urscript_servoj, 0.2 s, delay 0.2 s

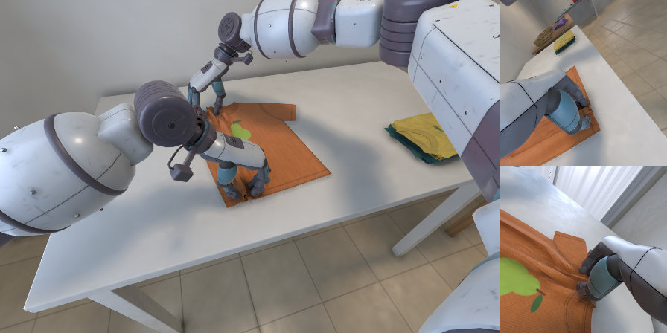R joints -43 139 65 68 140 -60 -71, 884 -248 820, 0 0 -100, 16 99 0, 22, tips 21 37 152, 30 79 153, 6 81 154. L joints 105 21 -73 116 82 -70 -9, 525 -185 820, 0 -1 -100, 16 99 -1, 24, tips 22 -38 152, 29 -82 154, 6 -84 153. Torso joints 272. Base. Head -30 46. Camera 248 -40 1222, 60 -35 -72, -50 -86 0
servoj([-0.7509, 2.4190, 1.1393, 1.1854, 2.4450, -1.0531, -1.2438]) # right
rq_move(207) # right
set_thumb([0.021, 0.037, 0.152]) # right
set_index([0.030, 0.079, 0.153]) # right
set_middle([0.006, 0.081, 0.154]) # right
servoj([1.8363, 0.3700, -1.2682, 2.0293, 1.4280, -1.2167, -0.1612]) # left
rq_move(203) # left
set_thumb([0.022, -0.038, 0.152]) # left
set_index([0.029, -0.082, 0.154]) # left
set_middle([0.006, -0.084, 0.153]) # left
set_torso([0.272])
set_base([0.000, 0.000, 0.0000])
set_head([-0.5259, 0.8011])

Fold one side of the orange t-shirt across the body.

servoj([-0.7550, 2.4220, 1.1378, 1.1807, 2.4444, -1.0539, -1.2457]) # right
rq_move(175) # right
set_thumb([0.021, 0.028, 0.154]) # right
set_index([0.030, 0.087, 0.155]) # right
set_middle([0.005, 0.085, 0.155]) # right
servoj([1.8329, 0.3693, -1.2722, 2.0239, 1.4254, -1.2162, -0.1659]) # left
rq_move(227) # left
set_thumb([0.023, -0.044, 0.151]) # left
set_index([0.029, -0.077, 0.153]) # left
set_middle([0.006, -0.079, 0.153]) # left
set_base([0.000, 0.000, 0.0001])
